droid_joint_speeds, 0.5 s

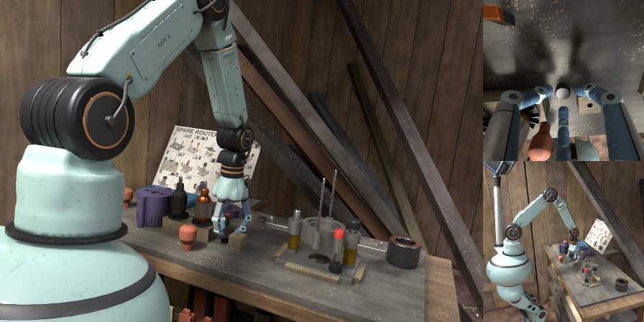R joints 21 37 112 7 24 116, 409 -165 54, 0 0 -100, -80 -59 0, 39, tips 0 -28 146, 24 14 147, -24 14 146. Torso joints 277. Base. Camera -543 -317 422, 97 13 -18, 15 -98 9

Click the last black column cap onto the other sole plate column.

[0.00, 0.06, -0.01, 0.01, -0.05, -0.01, 0.76, 0.000, 0.010, -0.001, -0.009, -0.006, 0.000, 0.011, -0.005, 0.000, 0.000, 0.000, 0.000, 0.000]
